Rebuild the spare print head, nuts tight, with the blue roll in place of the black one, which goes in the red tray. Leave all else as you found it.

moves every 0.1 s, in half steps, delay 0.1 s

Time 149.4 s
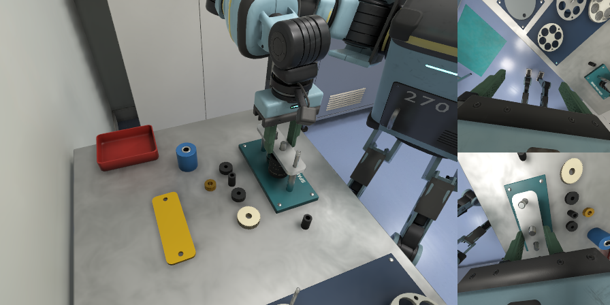C545 R525603361500600500406500466039e499554434 L590573293499600500423499563110e664533280

R499438498
R500432500
R499440498
R496460493
R487482484
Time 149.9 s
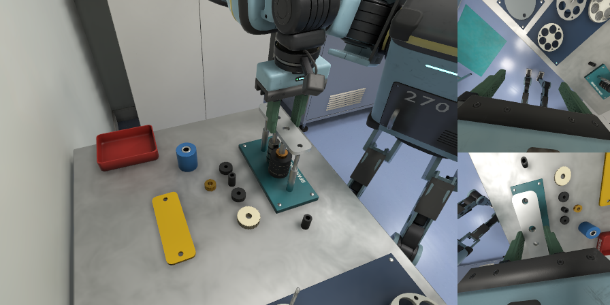C545 R524590361500600500406500465039e500549433 L590573293499600500423499563110e664533280

R473496470e503492479
R459502453e504492466
R449508442
R446520437
R445540436
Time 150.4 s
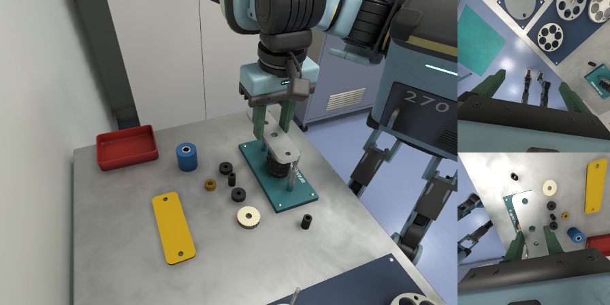C545 R515588349501600500406501465039e501548423 L590573293499600500423499563110e664533280

R445560436
R442570435
R443572437499500503500
R448574441
R453574445e512530446
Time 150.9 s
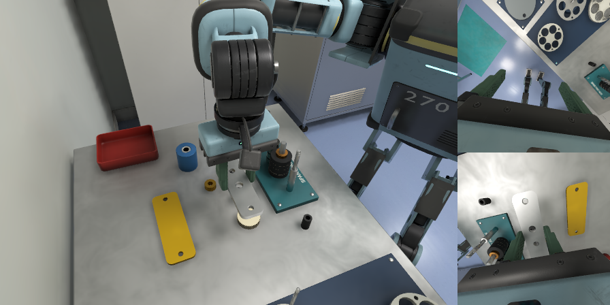C545 R500605332501600500406501466039e502557407 L590573293499600500423499563110e664533280

R465570458
R478562474
R489550488
R498536497
R500520500
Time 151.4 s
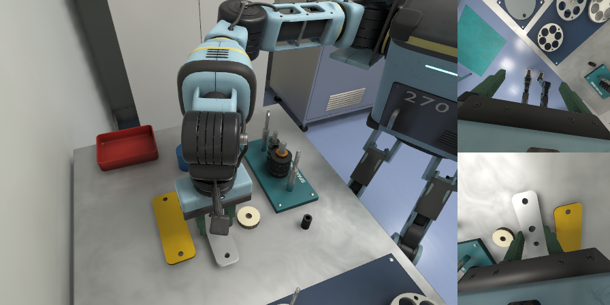C545 R493621324500600500406500466039e504563400 L590573293499600500423499563110e664533280

R500510500
hold
hold
R500504500500500500514
R500502500
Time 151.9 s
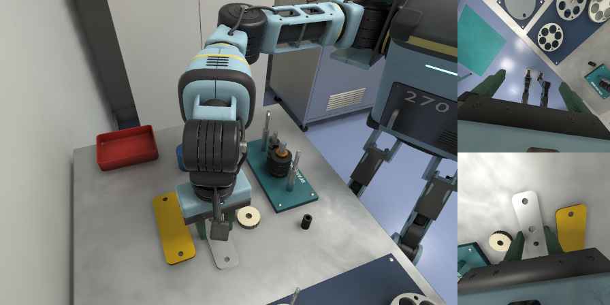C545 R493623324500600500406500466040e504564400 L590573293499600500423499563110e664533280

hold
hold
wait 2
R500494500
R501486502
R505466504
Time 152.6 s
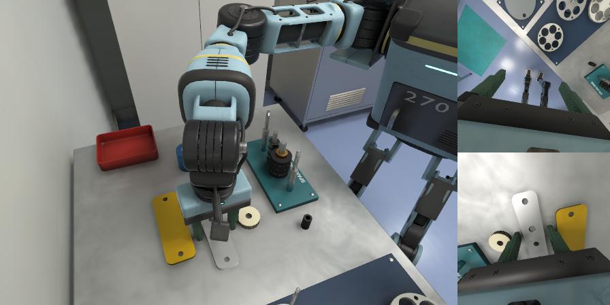C545 R493622324500600500406500466053e504564400 L590573293499600500423499563110e664533280

R509446511500500500484
R523430523
R534426537
R546424547
R553430554e493460550
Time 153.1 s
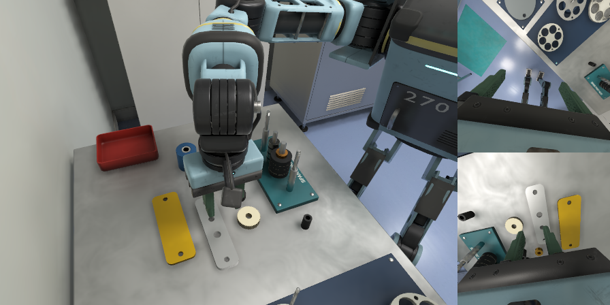C545 R497608329500600499406500466037e503557406 L590573293499600500423499563110e664533280

R554446555
R555466557
R555484557
R554494555
R554500555
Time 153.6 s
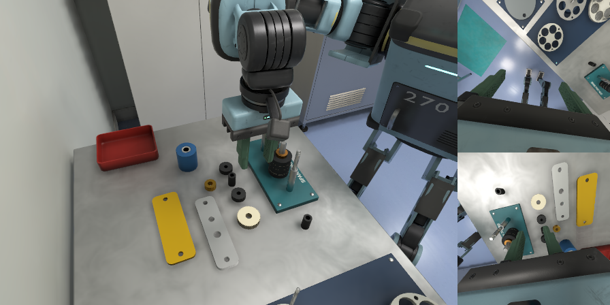C545 R512595344499600499406499466037e501551420 L590573293499600500423499563110e664533280

R552500552501500497500
R543500543e499492532
R532500534e501490523
R521500520e501496512
R508500509e499504503
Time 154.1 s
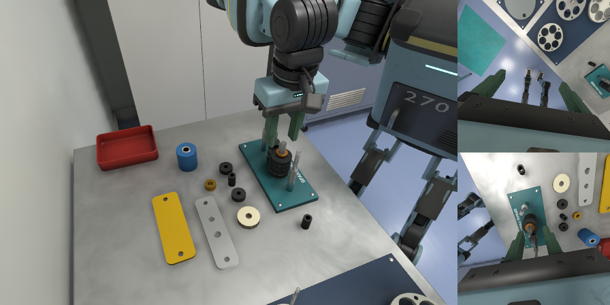C545 R524595357500600499406500465037e500550430 L590573293499600500423499563110e664533280

Re500502500
R500500500
hold
hold
hold
R500512500
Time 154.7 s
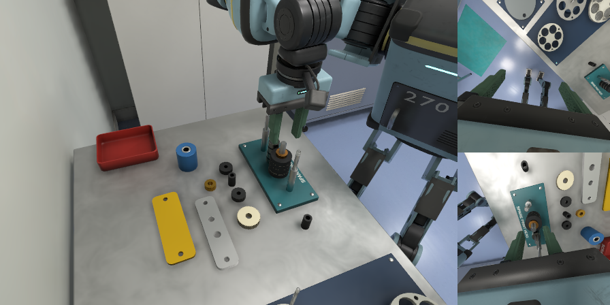C545 R525595358500600500406500466037e500550430 L590573293499600500423499563110e664533280

R503524501
R503540501
R501550502
R500542500
R500524500
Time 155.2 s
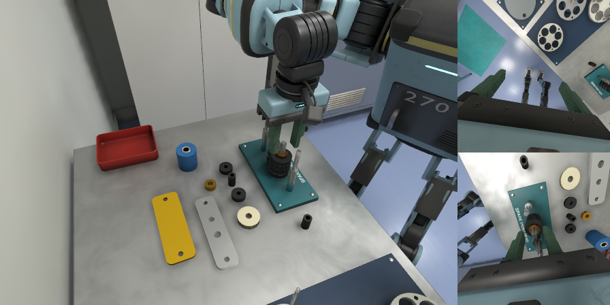C545 R526604358500600500406500466037e499555430 L590573293499600500423499563110e664533280

hold
R500502500
R500500500500500500462
hold
R500500500
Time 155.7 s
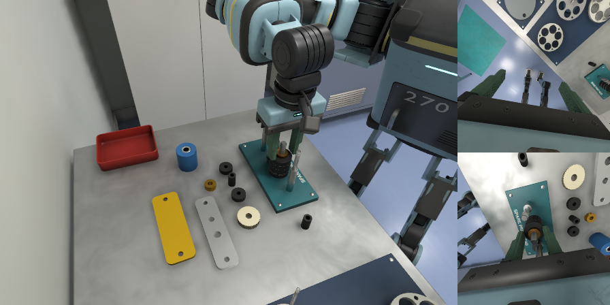C545 R526606358500600500406500466032e499555430 L590573293499600500423499563110e664533280

hold
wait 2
R500492500
R500480500
R500456500
R499436498
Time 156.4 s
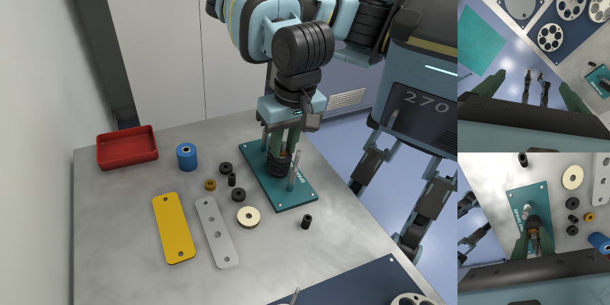C545 R526603358500600500406500466022e499554430 L590573293499600500423499563110e664533280

R500428493e509464492
R499434484e511462483
R499456462
R497480442
R496498426
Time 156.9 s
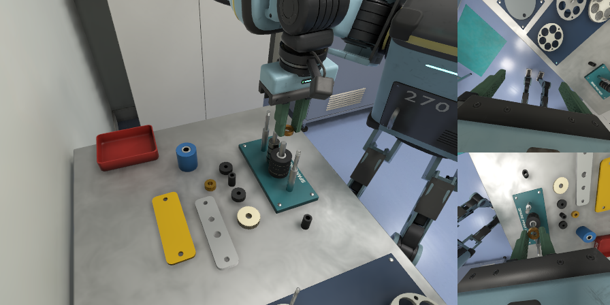C545 R526588352501600500406500465022e502546422 L590573293499600500423499563110e664533280

R497512416
R497534413
R497556416
R497570427
R497574442
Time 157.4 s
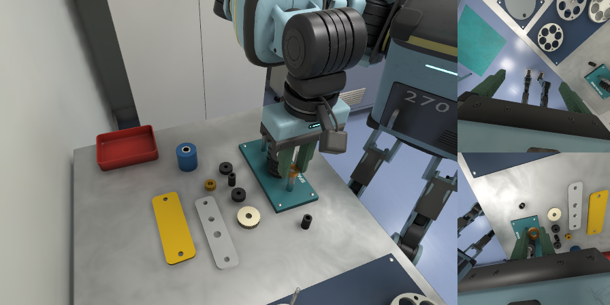C545 R525596330501600501406501466022e506550402 L590573293499600500423499563110e664533280

R500576464e506528472
R501576483
R499572496
R500566500
R500552500
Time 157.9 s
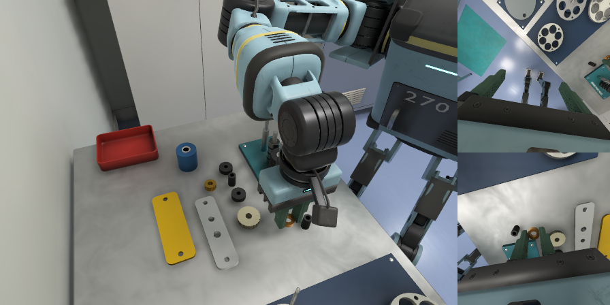C545 R524616323500600500406500466022e506559398 L590573293499600500423499563110e664533280

R500538500
R501522502
R501510502
R500506500
hold
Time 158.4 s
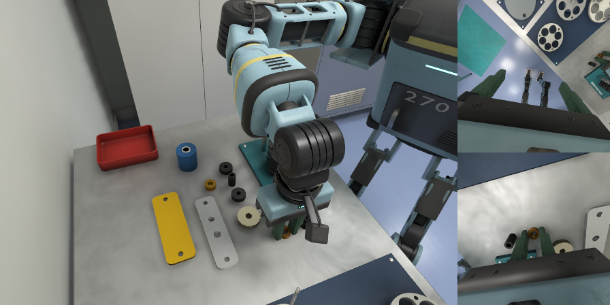C545 R524623323500600500406500466022e506562397 L590573293499600500423499563110e664533280

hold
R500504500500500500515
R500502500
hold
hold
hold
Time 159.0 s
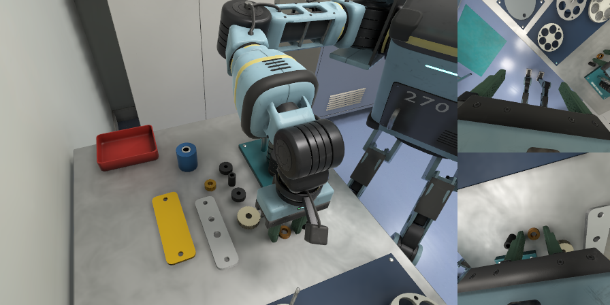C545 R524623323500600500406500466037e506562397 L590573293499600500423499563110e664533280

hold
R500492500
R500480500
R500458500
R498436501500500500520
R499422506
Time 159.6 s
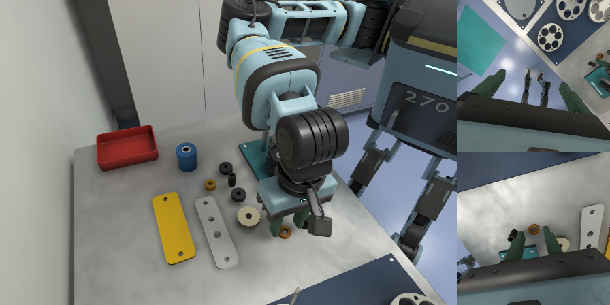C545 R524616323500600500406500466038e506560398 L590573293499600500423499563110e664533280

R501416512e503458512
R501414533e499454524
R502416554e492458546
R502426571
R502442583
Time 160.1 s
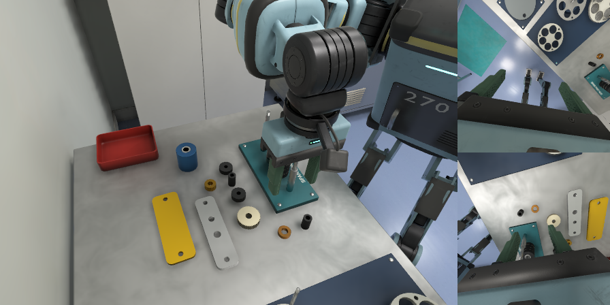C545 R525594332500600499406500465057e505549404 L590573293499600500423499563110e664533280

R502466585
R503488584
R504510574
R502526561
R501546540e492518539
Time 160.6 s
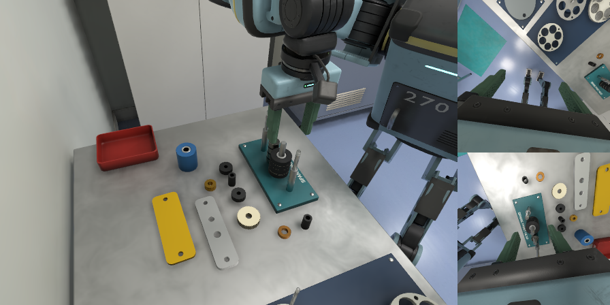C545 R526589353500600499406500465057e501547424 L590573293499600500423499563110e664533280

R500564522
R501572509
R501570502
R501560502
R500548500
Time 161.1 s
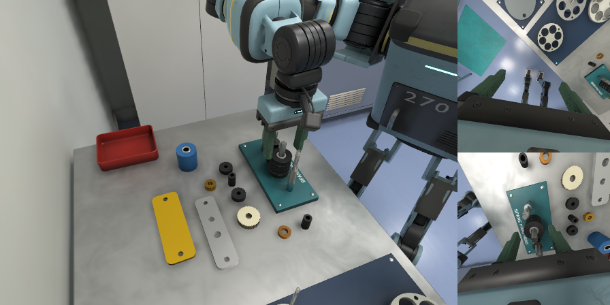C545 R526608358500600500406500466057e499556430 L590573293499600500423499563110e664533280

R500530500
R500514500
R500506500
hold
hold
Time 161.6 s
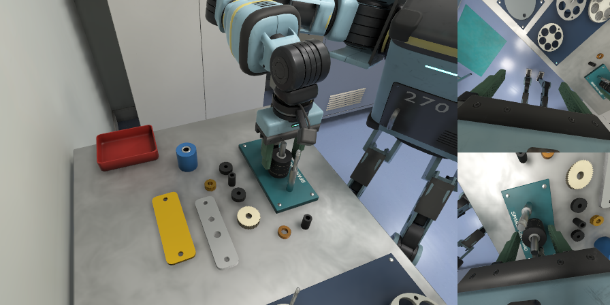C545 R526612358500600500406500466057e498558430 L590573293499600500423499563110e664533280

R500498500500500500460
R500498500500500500460
R500500500500500500460
R503500501500500500490
R503500501500500500490
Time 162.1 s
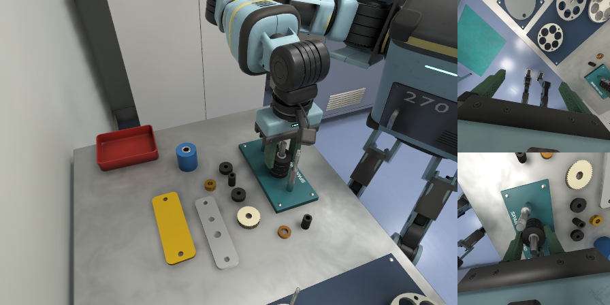C545 R525612358500600500406500466041e498558430 L589573293499600500423499563110e664533280

R503500501502500499490
R503500501502500499490
hold
hold
R503500501499500498500
hold
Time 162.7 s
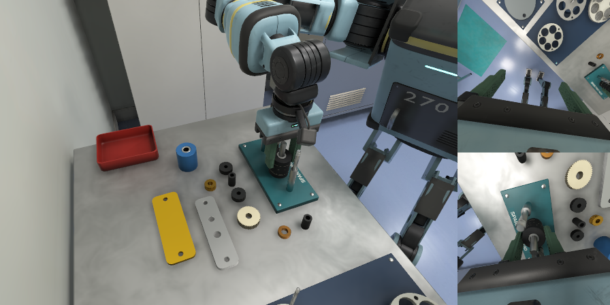C545 R525612358500600500406500466041e498558430 L589573293499600500423499563110e664533280

hold
R503494501
R503482501e503484501
R502456499
R502432499
R500418500
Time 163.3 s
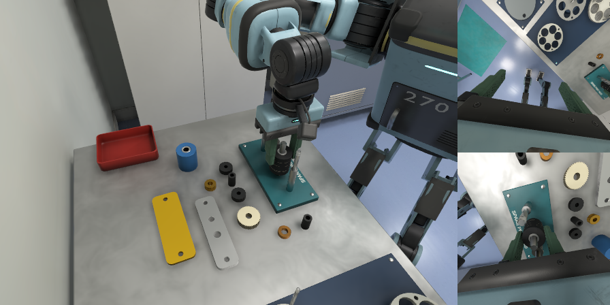C545 R526606358500600500406500466041e499554430 L589573293499600500423499563110e664533280

R500414500
R500426500
R499442498
R491466501
R479486504
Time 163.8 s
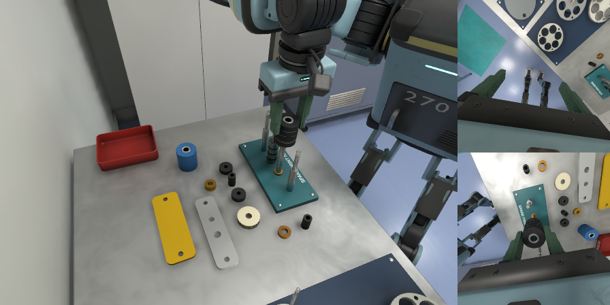C545 R525587358501600499406500466041e501548430 L590573293499600500423499563110e664533280

R457496512e500500522
R436500516501500502500
R424500519
R418500521
R416500522
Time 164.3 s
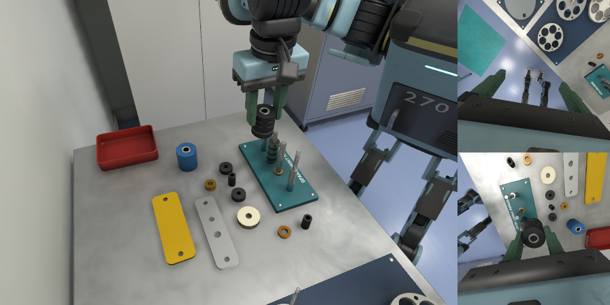C545 R510586362500600500406500465041e500550437 L590573293499600500423499563110e664533280

R418500521
R418500521
R416500522e500504514
R416500522e501502512
R415500521e501500504
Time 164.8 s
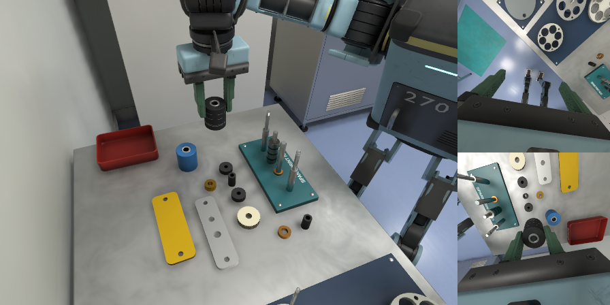C545 R488586368501600500406501465041e500553441 L590573293499600500423499563110e664533280

R416502522
R416502522
R418516521501500502500
R417532519
R418550521
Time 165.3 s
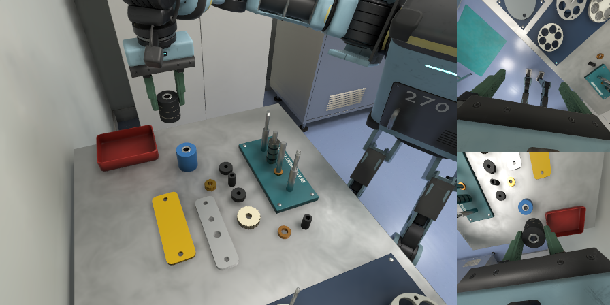C545 R465589374501600500406501465041e499555439 L590573293499600500423499563110e664533280

R421562522
R430560518
R446550512
R466530506
R483514504
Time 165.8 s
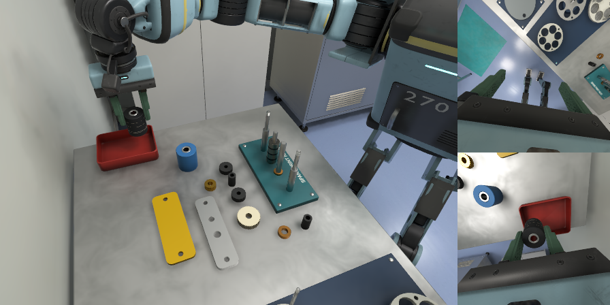C545 R446603379501600500406501466041e498560434 L589573293499600500423499563110e664533280

hold
hold
hold
hold
R502512492
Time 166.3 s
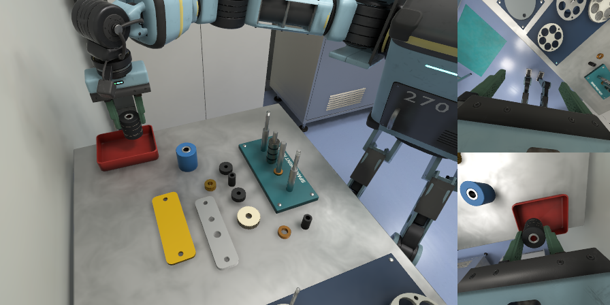C545 R445604379500600500406500466041e498560434 L590573293499600500423499563110e664533280

R503528486
R502544489
R502550496
R500538500
R501522502
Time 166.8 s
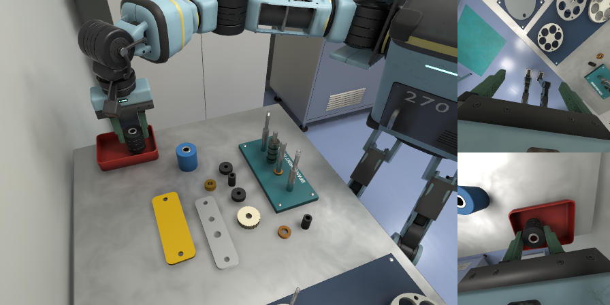C545 R445615377500600500406500466041e498564434 L589573293499600500423499563110e664533280

hold
hold
hold
R500504500502500499517
R500502500
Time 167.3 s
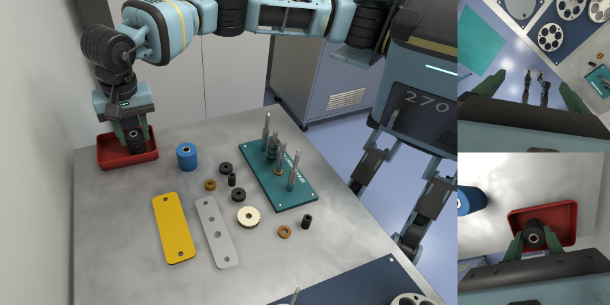C545 R445615377500600499406500466041e498564434 L590573293499600500423499563110e664533280

hold
hold
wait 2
R500484500
R500468500e501482497
R502460499e502478499
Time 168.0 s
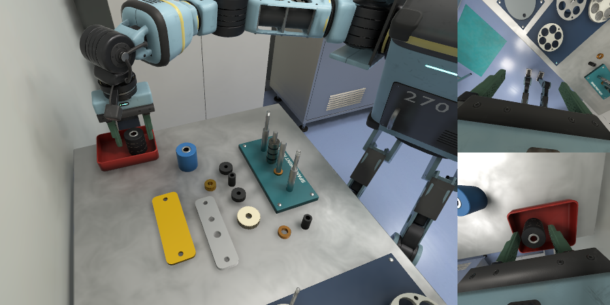C545 R445613377501600500406500466058e498563433 L589573293499600500423499563110e664533280

R509462496e503482501
R531476489e503492515
R559492480e502494525
R582500472
R596500467
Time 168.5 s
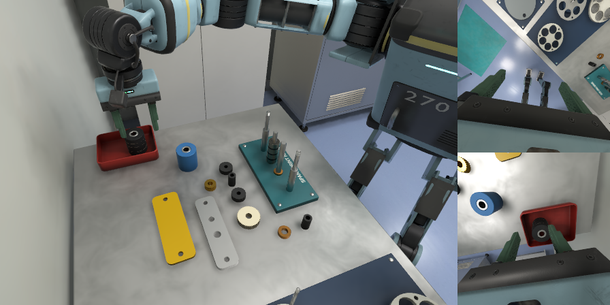C545 R455607374500600500406500466058e498560438 L590573293499600500423499563110e664533280

R595498466
R584500471
R557500481499500498500
R529502490
R511502495
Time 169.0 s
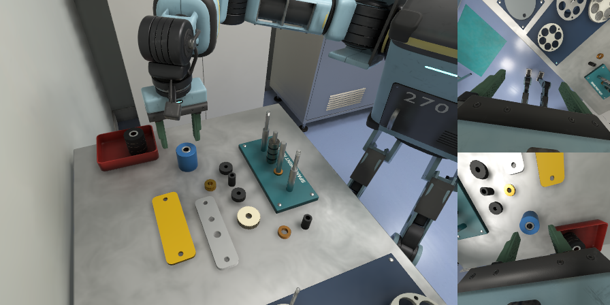C545 R475606367500600500406500466058e498560440 L590573293499600500423499563110e664533280

R503500498
hold
hold
hold
R501508497
R502518496
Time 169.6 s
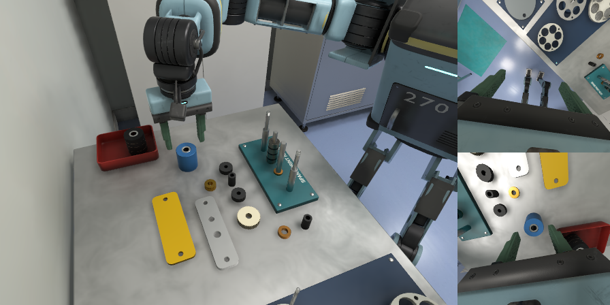C545 R476607366500600500406500466058e498560440 L590573293499600500423499563110e664533280

R501534497
R499544498
R500536500
R500520500
R501510502
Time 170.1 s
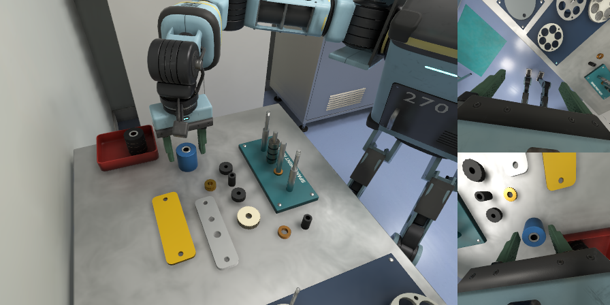C545 R476616365500600500406500466058e498563439 L590573293499600500423499563110e664533280

hold
hold
R499498498500500500460
R499498498500500500460
R500500500500500500460
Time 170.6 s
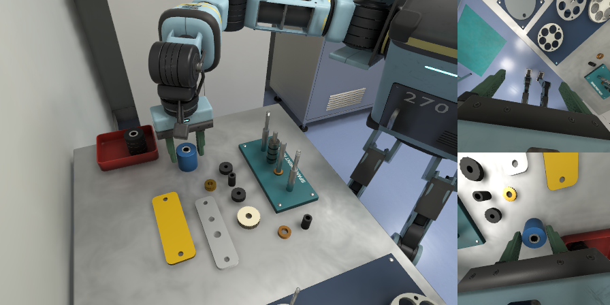C545 R476616365500600500406500466042e498564439 L590573293499600500423499563110e664533280

R500500500500500500490
R500500500500500500490
R500500500500500500490
R500500500500500500490
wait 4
R500496500
R500488500
R503468501
R507448500e503478501
R519434497e503472498
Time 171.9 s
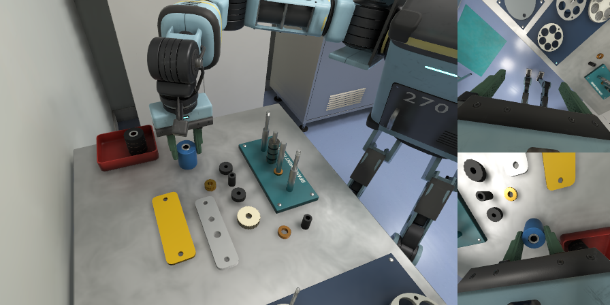C545 R476611366500600500406500466040e498561440 L589573293499600500423499563110e664533280

R534428494e504468495
R552426492
R566426487
R573438487
R573450487
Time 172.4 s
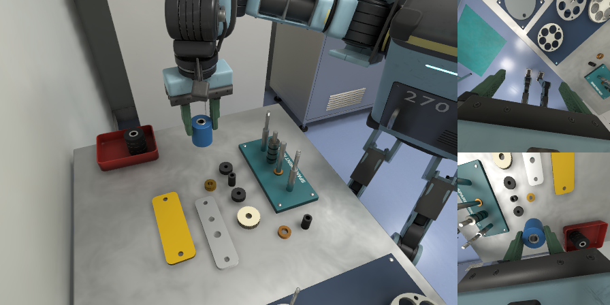C545 R489592363500600500406500466040e499553438 L590573293499600500423499563110e664533280

R573468487
R574486489
R574496489
R574498489e503486483
R573498490e503486483
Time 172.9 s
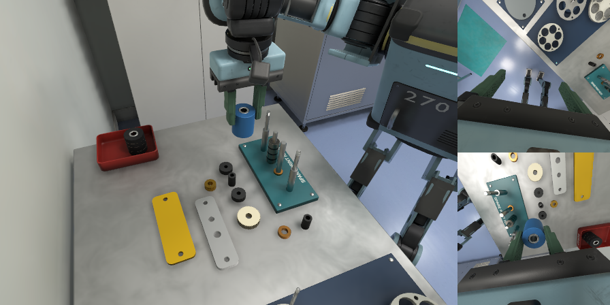C545 R510586360500600500406500465040e500550434 L590573293499600500423499563110e664533280

R567500489e504486481
R557506491499500498500
R542514494
R526514495
R511510498
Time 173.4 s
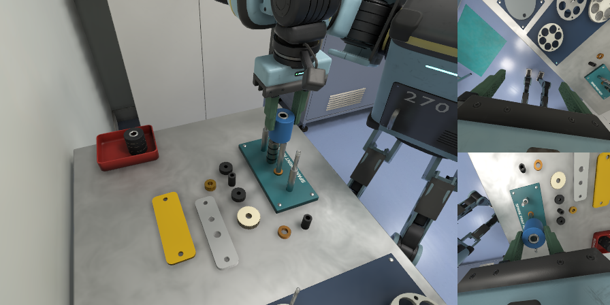C545 R525588358500600500406500466040e500548430 L590573293499600500423499563110e664533280

R504506499
hold
hold
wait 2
R498502501
R498506501
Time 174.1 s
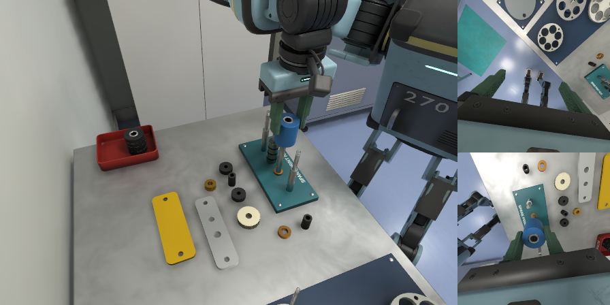C545 R526589358500600500406500466040e500549430 L590573293499600500423499563110e664533280

R500510500
R500510500
R500508500
R500508500
hold
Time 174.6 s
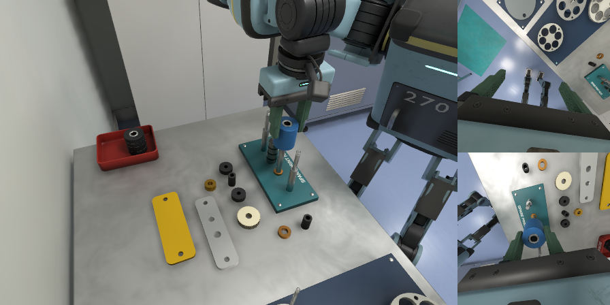C545 R526592358500600500406500466040e500550430 L590573293499600500423499563110e664533280

hold
hold
R500510500
R500522500
R500538500
R500548500
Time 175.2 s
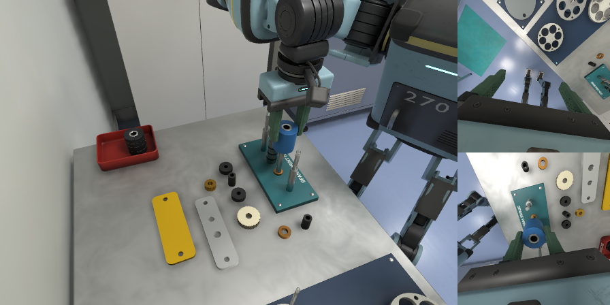C545 R526596358500600500406500466041e499552430 L590573293499600500423499563110e664533280

R501554502
R501554502e497516502
R501548502
R501542502
R501528502
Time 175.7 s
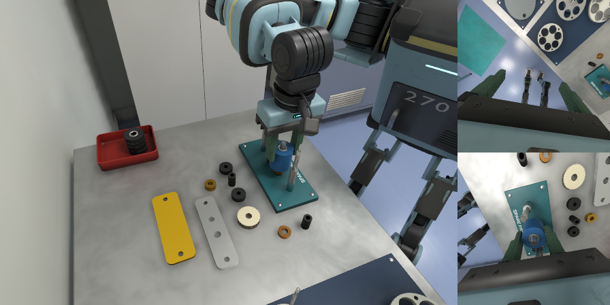C545 R526609358500600500406500466042e498557430 L590573293499600500423499563110e664533280

R501516502
hold
hold
hold
R501502502500500500515
hold
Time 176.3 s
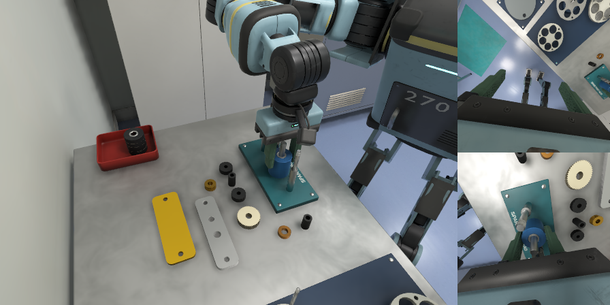C545 R526612358500600500406500466042e498558430 L590573293499600500423499563110e664533280

R500500500
hold
hold
hold
R500492500
R500480500
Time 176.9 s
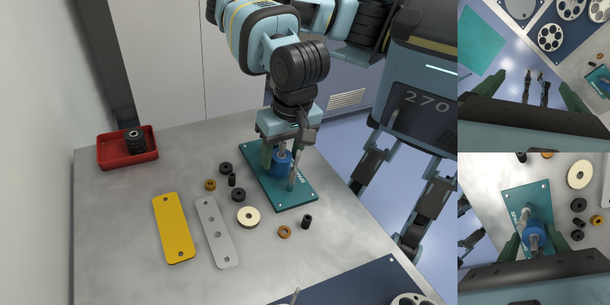C545 R526612358500600500406500466057e498558430 L590573293499600500423499563110e664533280

R500454500
R499432498
R499420496e508462497
R499418488500500500480
R499432469
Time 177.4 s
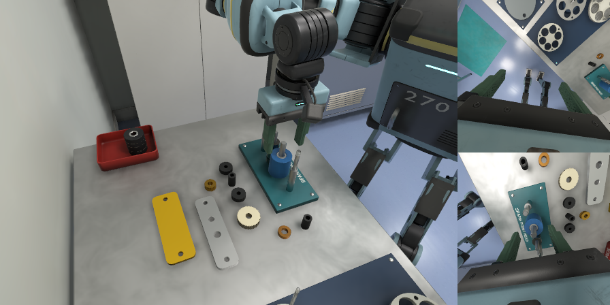C545 R525596357500600500406500466057e500550429 L590573293499600500423499563110e664533280

R497454449
R497478427
R497500416
R496526411
R497548413e519510425
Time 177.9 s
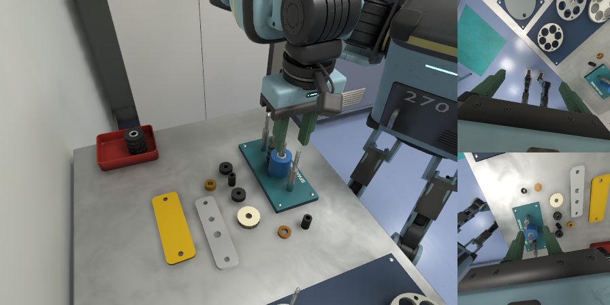C545 R525588340500600500406500466037e504547411 L590573293499600500423499563110e664533280

R497564423
R498574436
R499578460
R499576481
R498566494
